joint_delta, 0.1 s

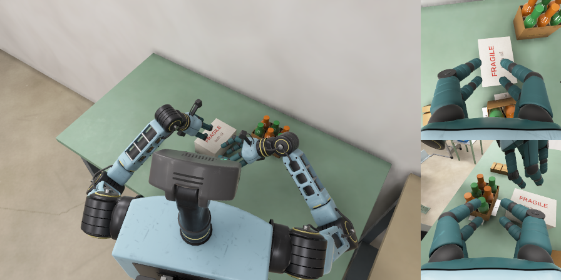R joints 29 31 -32 113 -97 73 -131, 433 -1 164, 3 83 -55, 100 -4 -1, 31, tips 19 -24 131, 19 24 131, -19 23 131, -19 -24 131. L joints 31 27 -29 114 -141 85 -80, 544 104 151, 52 -35 -78, -53 -85 2, 30, tips 19 23 131, 19 -23 131, -19 -24 131, -19 24 131. Torso joints 743. Base. Camera -200 -96 1141, 57 13 -81, 20 -98 -2

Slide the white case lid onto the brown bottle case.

R456578577522524487511500t500500500i500500500m500500500r500500500 L524445429457414538584499t500500500i500500500m500500500r500500500 B500500500
